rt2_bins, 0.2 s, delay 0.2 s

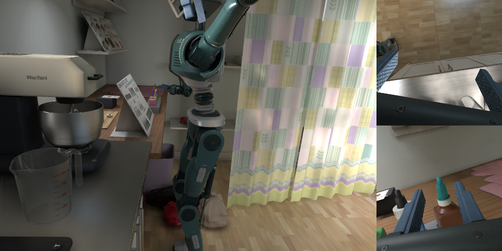R 165 -738 988, 90 -42 12, -42 -91 -1, 42. L 143 607 1384, -29 13 -95, 42 91 0, 110. Base. Camera 258 1333 1321, -14 -94 -30, -99 13 5

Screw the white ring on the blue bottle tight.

0 122 130 151 130 135 128 157 128 128 128 128 128 128 0 128 128 128
